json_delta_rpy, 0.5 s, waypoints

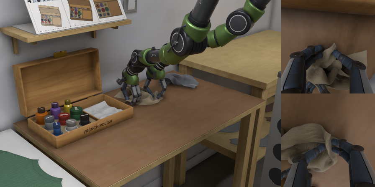R 604 15 835, -1 -1 -100, -77 -64 1, 15, tips 0 -16 143, 12 16 145, -12 16 145. L 632 150 837, 2 0 -100, 100 5 2, 25, tips 0 21 144, 12 -22 146, -12 -21 146. Base. Camera -584 1125 1527, 70 -60 -39, -65 -76 1

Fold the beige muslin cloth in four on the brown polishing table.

{"right": {"position": {"x": 0.5, "y": 0.5, "z": -1.4}, "rotation": {"roll": 0.0, "pitch": 0.1, "yaw": 0.0}, "grip": 0.37, "thumb": {"thumb_x": 0.0, "thumb_y": -15.5, "thumb_z": 2.5}, "index": {"index_x": 0.0, "index_y": 12.9, "index_z": 2.1}, "middle": {"middle_x": 0.0, "middle_y": 13.8, "middle_z": 2.5}}, "left": {"position": {"x": -0.1, "y": 0.7, "z": -3.1}, "rotation": {"roll": 0.1, "pitch": -0.2, "yaw": 0.0}, "grip": 0.24, "thumb": {"thumb_x": 0.0, "thumb_y": 3.0, "thumb_z": 1.0}, "index": {"index_x": 0.0, "index_y": -0.3, "index_z": 0.6}, "middle": {"middle_x": 0.0, "middle_y": -2.6, "middle_z": 1.7}}, "base": {"forward": 0.0, "left": 0.1, "turn_left": 0.0}}
